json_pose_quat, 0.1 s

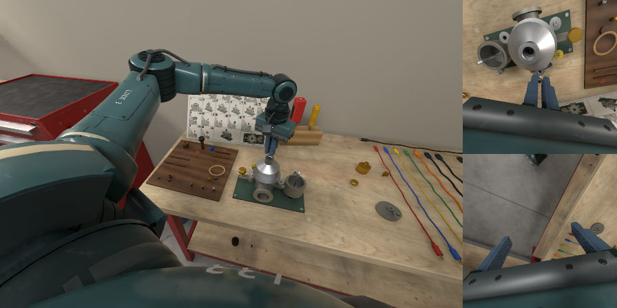R 362 -318 1101, -1 0 -100, 50 87 0, 110. L 523 218 958, 0 -1 -100, 6 100 -1, 8. Base. Head 38 42. Camera 95 51 1333, 59 46 -66, 61 -79 0
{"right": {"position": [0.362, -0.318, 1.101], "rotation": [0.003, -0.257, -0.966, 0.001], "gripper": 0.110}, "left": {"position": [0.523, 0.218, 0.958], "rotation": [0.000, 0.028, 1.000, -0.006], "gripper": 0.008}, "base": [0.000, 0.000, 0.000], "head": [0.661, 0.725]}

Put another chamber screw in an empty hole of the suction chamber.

{"left": {"position": [0.523, 0.219, 0.941], "rotation": [0.001, 0.028, 1.000, 0.000], "gripper": 0.006}}
